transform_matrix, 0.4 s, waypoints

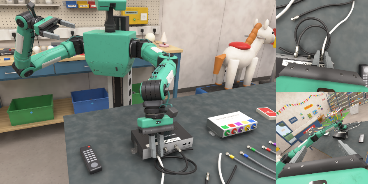R 564 -13 377, 4 98 -19, 95 -10 -31, 110. L 866 479 39, 34 17 -93, 57 -82 7, 16. Camera 1406 548 492, -89 -23 -40, -25 97 1
right matrix: 0.323 0.945 0.043 0.564 0.169 -0.102 0.980 -0.013 0.931 -0.310 -0.193 0.377; gripper: 0.110
left matrix: 0.744 0.574 0.341 0.866 0.554 -0.816 0.166 0.479 0.374 0.065 -0.925 0.039; gripper: 0.016

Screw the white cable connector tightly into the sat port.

right matrix: 0.322 0.946 0.044 0.565 0.168 -0.103 0.980 -0.014 0.931 -0.309 -0.192 0.377
left matrix: 0.810 0.554 0.190 0.870 0.416 -0.773 0.479 0.475 0.413 -0.309 -0.857 0.041; gripper: 0.008
